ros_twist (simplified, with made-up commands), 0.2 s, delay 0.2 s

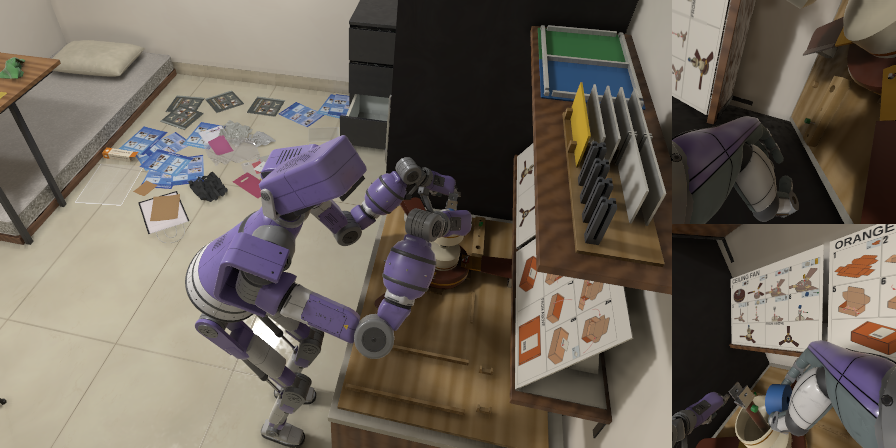R 512 134 1164, -18 72 -67, 98 21 -4, 21, tips 15 21 124, 15 71 125, 7 44 63, -10 42 56. L 502 501 921, 16 55 -82, -99 10 -13, 11, tips 18 -28 106, 17 -65 107, 7 -44 74, -10 -40 66. Base. Camera 454 -946 2181, -17 69 -71, 97 23 -1

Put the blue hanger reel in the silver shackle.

right_twist: {linear: {x: 0.008, y: 0.195, z: -0.006}, angular: {x: 0.07, y: -0.08, z: -0.35}}
right_gripper: {position: 0.007}
right_thumb: {thumb_x: 0.000, thumb_y: 0.000, thumb_z: 0.000}
right_index: {index_x: 0.000, index_y: 0.000, index_z: 0.000}
right_middle: {middle_x: 0.000, middle_y: 0.000, middle_z: 0.000}
right_ring: {ring_x: 0.000, ring_y: 0.000, ring_z: 0.000}
left_twist: {linear: {x: 0.000, y: 0.000, z: 0.000}, angular: {x: 0.00, y: 0.00, z: 0.00}}
left_gripper: {position: 0.012}
left_thumb: {thumb_x: 0.000, thumb_y: 0.000, thumb_z: 0.000}
left_index: {index_x: 0.000, index_y: 0.000, index_z: 0.000}
left_middle: {middle_x: 0.000, middle_y: 0.000, middle_z: 0.000}
left_ring: {ring_x: 0.000, ring_y: 0.000, ring_z: 0.000}
cmd_vel: {linear: {x: 0.000, y: 0.000}, angular: {z: 0.00}}
